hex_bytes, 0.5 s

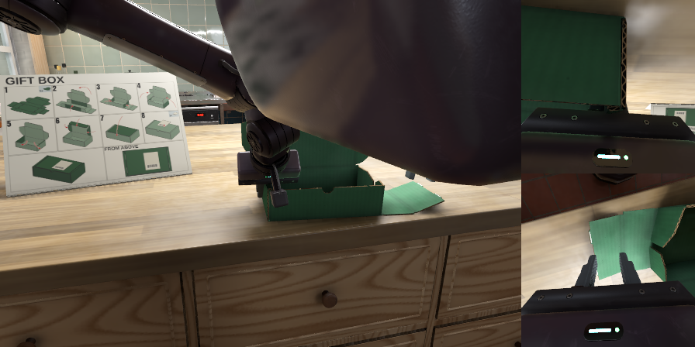R 324 209 651, -16 99 -1, -98 -16 -7, 35. L 5 243 658, -6 73 68, -100 0 -9, 9. Base. Camera 268, -1 30 95, 100 2 0

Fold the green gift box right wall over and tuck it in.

7FF7899916AA7FF7FBADB800800800800800800FFF800800800
